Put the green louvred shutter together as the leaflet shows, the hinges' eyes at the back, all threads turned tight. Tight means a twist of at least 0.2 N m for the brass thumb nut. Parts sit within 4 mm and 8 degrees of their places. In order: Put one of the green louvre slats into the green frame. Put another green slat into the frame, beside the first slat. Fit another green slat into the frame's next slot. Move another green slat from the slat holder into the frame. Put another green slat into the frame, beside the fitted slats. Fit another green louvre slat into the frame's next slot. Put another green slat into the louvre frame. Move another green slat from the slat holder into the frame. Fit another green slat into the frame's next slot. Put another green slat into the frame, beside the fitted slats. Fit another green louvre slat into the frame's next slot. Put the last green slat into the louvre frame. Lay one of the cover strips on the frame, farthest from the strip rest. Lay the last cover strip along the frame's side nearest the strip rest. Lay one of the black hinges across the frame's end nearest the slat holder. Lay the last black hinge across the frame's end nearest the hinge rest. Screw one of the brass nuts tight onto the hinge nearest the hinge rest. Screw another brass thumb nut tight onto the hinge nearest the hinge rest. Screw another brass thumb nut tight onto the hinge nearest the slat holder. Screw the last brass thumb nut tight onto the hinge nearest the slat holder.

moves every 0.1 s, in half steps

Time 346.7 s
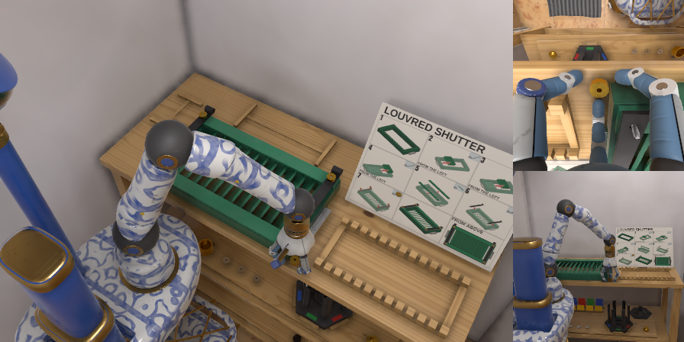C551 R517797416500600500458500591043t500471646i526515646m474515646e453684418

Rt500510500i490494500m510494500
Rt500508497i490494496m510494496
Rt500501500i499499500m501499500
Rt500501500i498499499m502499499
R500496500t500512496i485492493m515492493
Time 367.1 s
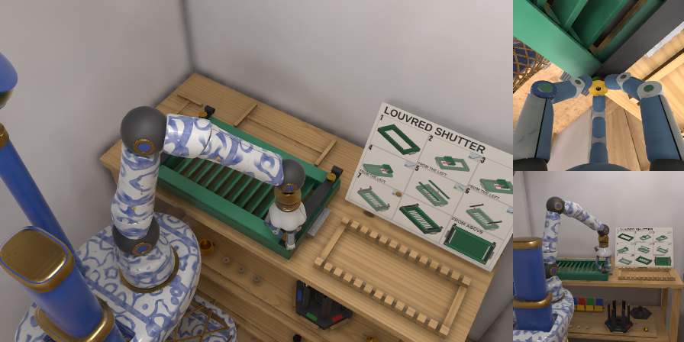C551 R512783426500600500592500461019t500483645i515508645m485509645e441680424

R499498498502624499500
R499498498500624500500
R499496498500622500500t500519489i477487485m522483484e498500496
R499496498500622500500
R499496498502622499500
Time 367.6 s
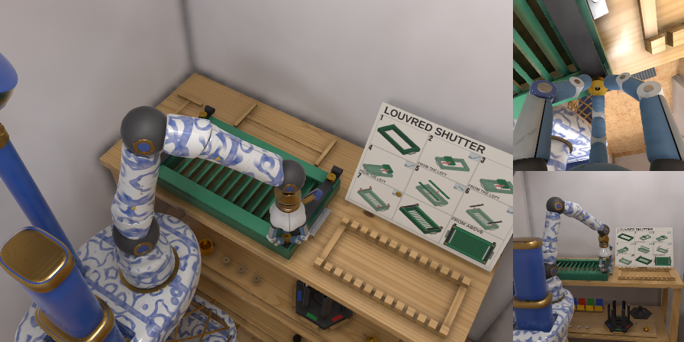C551 R512783425500600500494500400019t500482645i514508645m485508645e441680424

R499498498500622500500
R499496498500622500500
R500496500500596500500t500521488m523483483
R500496500500550500500
hold
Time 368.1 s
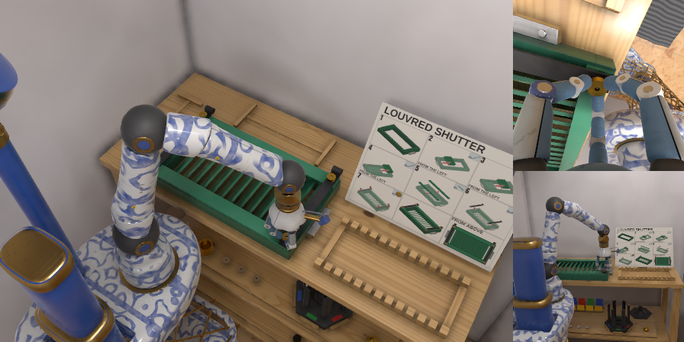C551 R512783425500600500425500433018t500482645i513508644m484508645e441680425

Rt500519490i482487487m522485485
Rt500515493i487489491m517488489
hold
hold
R500494500
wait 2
R500492500t500513493i488491492m515490491
R500490500499492498500t500505498i496497498m505496498
R500486500499450498500t500499500i501500500m499500500
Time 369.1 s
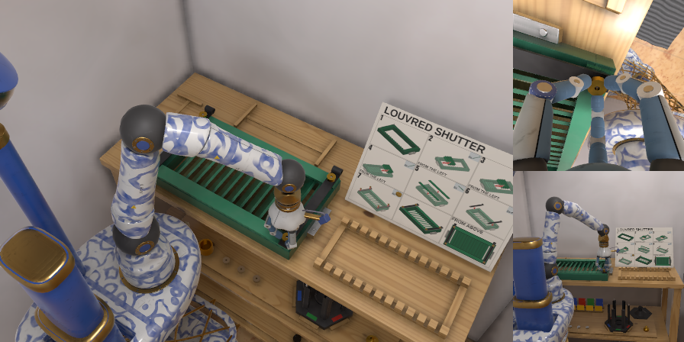C551 R512782425501600500430500429021t500481646i514509645m483508646e441680425

R500484500500404500500t500499500i501500500m499501500
R500490500498382501500t500497500i502501500
R500498500498378501500i504502501m497502500
R500500500500378500500t500498501i504502501m498502500
R500500500500378500500t500498501i504502501m498502500
